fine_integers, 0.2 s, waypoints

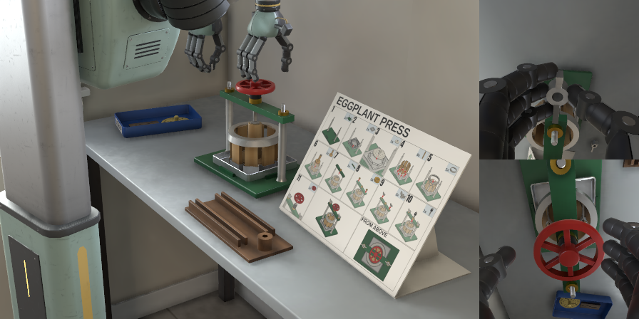R 510 -7 282, 1 1 -100, -98 19 -1, 88, tips 0 -54 145, 23 50 146, 0 52 146, -23 52 146. L 539 240 240, 1 0 -100, 99 -16 1, 16, tips 0 16 145, 23 -10 145, 0 -17 146, -23 -10 144. Base. Camera -758 -1177 780, 65 65 -39, 71 -71 0
51050,-695,28231,-19889,24142,-41,8808,0,-5408,14481,2303,4994,14640,0,5170,14627,-2303,5172,14642,53908,24049,23958,23859,20329,45,1561,0,1601,14463,2303,-1019,14454,0,-1730,14636,-2303,-1048,14433,0,0,0

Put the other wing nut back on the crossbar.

54486,-10254,27084,-19028,24941,-50,6052,0,-4349,14487,2303,3133,14639,0,3285,14627,-2303,3303,14642,53930,23962,23994,23974,20183,-13,154,0,35,13817,2303,-392,14183,0,-103,13990,-2303,-321,14096,1,11,-2
